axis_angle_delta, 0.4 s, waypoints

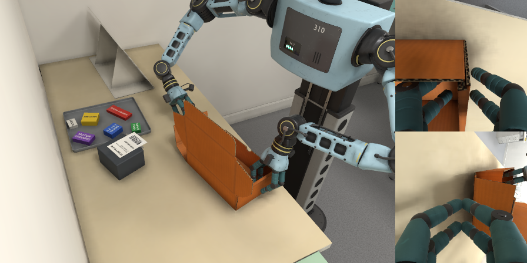R 353 -273 56, 0 82 -57, 0 57 82, 0, tips 19 -5 129, 19 8 132, -19 7 131, -19 -6 130. L 351 126 43, 34 0 -94, 0 100 0, 26, tips 18 21 131, 19 -21 131, -19 -20 131, -19 21 131. Base. Camera 966 541 858, -48 -59 -65, -79 61 3

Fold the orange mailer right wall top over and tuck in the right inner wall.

right position: 0.0 0.2 -0.1; rotation: 0.73 -0.68 0.00 0.2; thumb: 0.0 -0.1 0.0; index: 0.0 -0.3 -0.2; middle: 0.0 -0.3 -0.1; ring: 0.0 0.2 -0.1
left position: -0.1 0.0 0.0; rotation: 0.38 0.50 0.78 0.1; gripper: 2.4; thumb: 0.0 -0.2 0.0; index: 0.0 0.2 0.0; middle: 0.0 0.2 0.0; ring: 0.0 -0.2 0.0
base: 0.0 0.0 0.0
